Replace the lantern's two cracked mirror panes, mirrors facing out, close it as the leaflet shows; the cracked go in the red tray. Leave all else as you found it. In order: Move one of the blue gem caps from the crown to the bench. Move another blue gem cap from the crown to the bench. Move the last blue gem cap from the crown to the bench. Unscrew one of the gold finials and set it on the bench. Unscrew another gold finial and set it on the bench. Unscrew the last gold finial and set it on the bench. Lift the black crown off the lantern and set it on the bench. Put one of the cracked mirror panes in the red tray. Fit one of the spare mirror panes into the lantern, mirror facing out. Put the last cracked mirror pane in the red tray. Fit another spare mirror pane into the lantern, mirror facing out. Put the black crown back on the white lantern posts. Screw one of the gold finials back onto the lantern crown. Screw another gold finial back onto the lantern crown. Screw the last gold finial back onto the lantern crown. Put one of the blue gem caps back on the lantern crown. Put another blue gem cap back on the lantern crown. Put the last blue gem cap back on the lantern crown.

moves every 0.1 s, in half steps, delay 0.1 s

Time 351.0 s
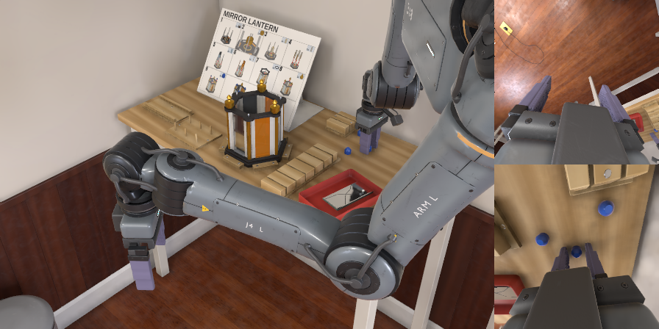C536 R584730583500600500571500570034e572634503 L452671416500600500506500600094e533629377

hold
hold
hold
hold
hold
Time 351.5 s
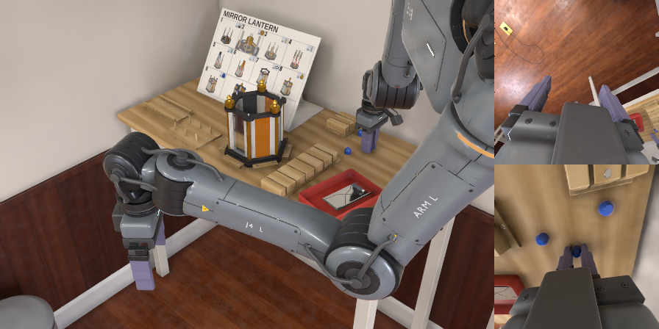C536 R584729583500600500571500570019e572634503 L452671416500600500506500600094e533629377

hold
R500496500
R498474499
R493450502
R473430503
